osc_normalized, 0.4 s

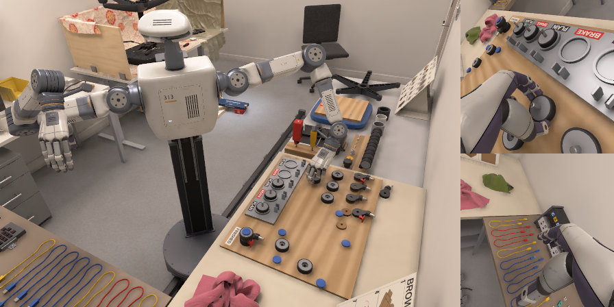R 380 -364 416, 0 0 -100, 100 0 0, 96, tips 15 -12 123, 21 106 124, 4 106 125, -13 107 122, -28 104 102. L 280 513 33, 0 1 -100, -45 89 1, 42, tips 15 -20 124, 24 -78 125, 6 -77 125, -10 -40 63, -21 -39 56. Base. Camera 1268 -71 959, -80 17 -58, 25 97 -5

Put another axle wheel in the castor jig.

[0.000, 0.000, 0.000, 0.000, 0.000, 0.000, -1.00, 0.000, 0.000, 0.000, 0.000, 0.000, 0.000, 0.000, 0.000, 0.000, 0.000, 0.000, 0.000, 0.000, 0.000, 0.000, -0.098, -0.168, 0.267, 0.000, 0.001, 0.078, 0.43, -0.006, 0.050, 0.023, 0.004, -0.023, 0.008, 0.002, -0.022, 0.005, 0.001, 0.001, -0.018, -0.004, -0.001, -0.015, 0.000, 0.000, 0.000]
